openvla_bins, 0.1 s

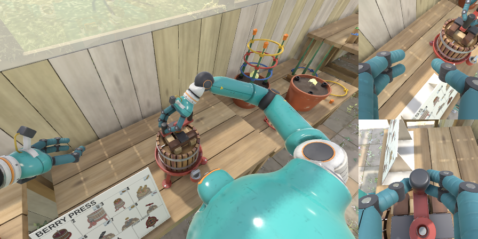R -56 33 682, -63 73 25, -54 -65 54, 15, tips 0 -16 144, 12 17 146, -12 16 145. L -307 79 484, 23 -14 96, 96 22 -20, 37, tips 0 28 145, 12 -26 146, -12 -26 146. Base. Camera 905, -1 -66 -75

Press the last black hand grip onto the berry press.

128 126 125 128 128 128 0 128 128 128 128 128 128 128 128 128 128 128 128 128 128 128 75 128 128 128 128 128 128 128 128 128 128 128 128
